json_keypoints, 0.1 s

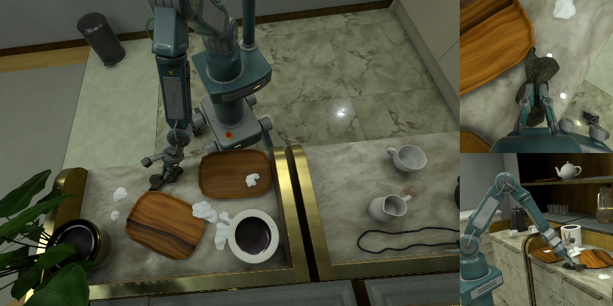R 371 -389 29, 17 -58 -80, -96 -29 1, 6. Base. Camera 734 -227 802, -40 10 -91, 40 91 -8
{"arm": {"points": [350.4, -319.9, 125.2, 383.2, -385.6, 29.4, 358.1, -393.1, 29.5]}, "base": [0.0, 0.0, 0.000]}

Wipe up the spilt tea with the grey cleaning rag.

{"arm": {"points": [360.9, -313.5, 161.7, 394.2, -378.6, 65.6, 368.1, -386.5, 65.8]}, "base": [0.0, 0.1, 0.000]}
